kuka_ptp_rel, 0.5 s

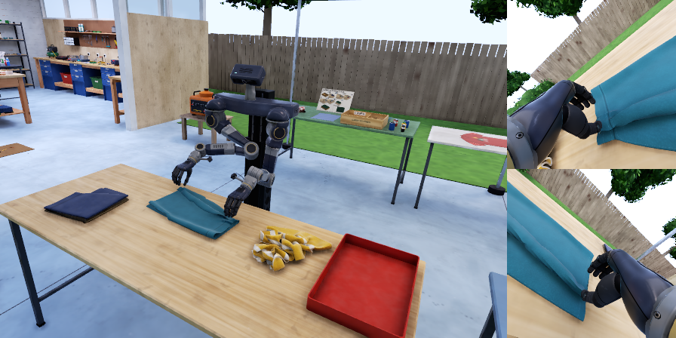R joints -88 56 132 129 20 -59 -76, 416 -197 858, 40 0 -92, 92 -1 40, 38, tips 15 21 125, 21 73 125, 4 73 125, -12 74 122, -28 76 109. L joints -47 10 58 108 7 -54 -17, 543 219 858, 40 -1 -92, -92 2 -40, 38, tips 15 -21 124, 21 -73 125, 4 -73 125, -12 -74 122, -28 -76 109. Torso joints 545. Base. Camera 1663 965 1627, -81 -46 -37, -51 86 4

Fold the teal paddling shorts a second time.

R: PTP_REL {A1 7.98, A2 9.81, A3 -16.42, A4 -4.40, A5 -31.27, A6 0.50, A7 9.14}
R: GRIP(50.9)
R: SET_thumb({thumb_x -0.2, thumb_y -5.5, thumb_z 0.0})
R: SET_index({index_x 0.1, index_y 6.2, index_z 0.1})
R: SET_middle({middle_x 0.0, middle_y 5.1, middle_z 0.1})
R: SET_ring({ring_x 0.0, ring_y 5.5, ring_z 0.0})
R: SET_little({little_x -0.1, little_y 5.6, little_z 0.1})
L: PTP_REL {A1 2.90, A2 12.86, A3 -2.83, A4 -2.46, A5 -9.77, A6 -17.68, A7 -5.68}
L: GRIP(51.8)
L: SET_thumb({thumb_x -0.1, thumb_y 5.2, thumb_z 0.0})
L: SET_index({index_x 0.0, index_y -6.2, index_z 0.0})
L: SET_middle({middle_x -0.1, middle_y -6.2, middle_z 0.0})
L: SET_ring({ring_x 0.0, ring_y -6.2, ring_z 0.1})
L: SET_little({little_x -0.1, little_y -6.0, little_z 0.1})
